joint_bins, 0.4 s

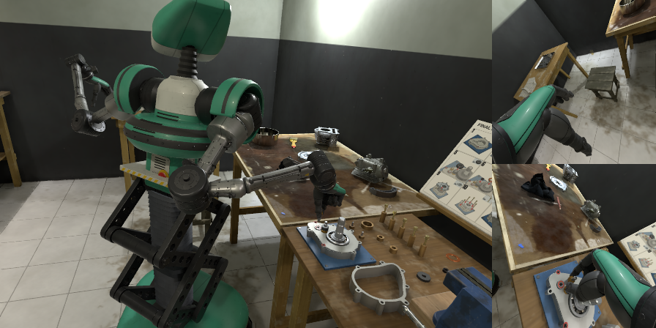R joints -52 -4 81 138 88 -74 -41, 113 -480 93, 2 0 -100, 99 -11 2, 1, tips 15 36 124, 16 58 126, 7 45 63, -10 42 56, -22 42 51. L joints -9 52 82 90 69 -108 -40, 242 678 227, 0 0 -100, -100 0 0, 96, tips 15 12 123, 21 -106 124, 4 -106 125, -13 -107 122, -28 -104 102. Torso joints 200. Base. Camera -710 -660 581, 81 44 -39, 50 -86 6

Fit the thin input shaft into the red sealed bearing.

121 126 118 126 129 141 122 0 128 128 128 128 128 128 128 128 128 128 128 128 128 128 128 128 128 128 127 128 128 128 255 128 128 128 128 128 128 128 128 128 128 128 128 128 128 128 128 128 128 128
